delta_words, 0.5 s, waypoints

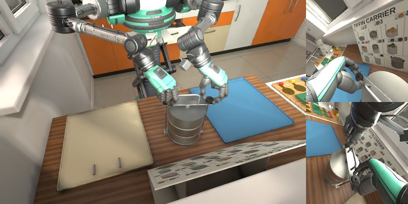R 29 416 431, 0 100 0, 79 -1 -62, 24, tips 15 26 125, 24 64 126, 6 65 125, -10 40 66, -21 39 59. L 190 416 430, -1 100 1, -89 -1 45, 23, tips 15 -27 125, 24 -65 126, 6 -66 125, -10 -40 66, -21 -39 60. Base. Camera 624, -3 70 71, 100 5 0

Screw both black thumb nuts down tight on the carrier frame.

R down 1 away 1 close 17t501510498i499495499m500497499r500500498l500500498 L right 0 cw 17 close 17t501492498i499507498m500504500r500500499l500500499 B500500500
